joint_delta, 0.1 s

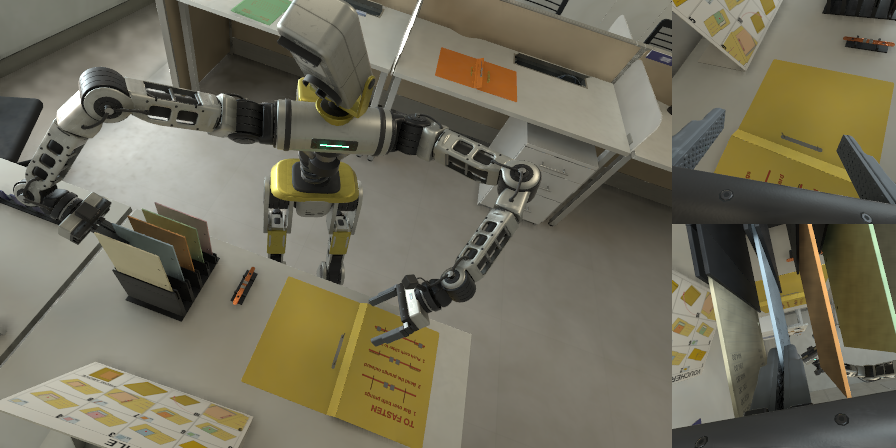R joints 148 58 130 77 36 94 28, 289 -492 234, 35 84 -42, -92 39 0, 3. L joints 110 43 -126 94 -28 38 -97, 501 96 236, 11 -73 -68, -93 17 -33, 110. Torso joints 462. Base. Camera 807 -174 1064, -56 19 -80, 9 98 17

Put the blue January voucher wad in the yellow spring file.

R539441461543520517508497 L500501500500500500499500 B500500500
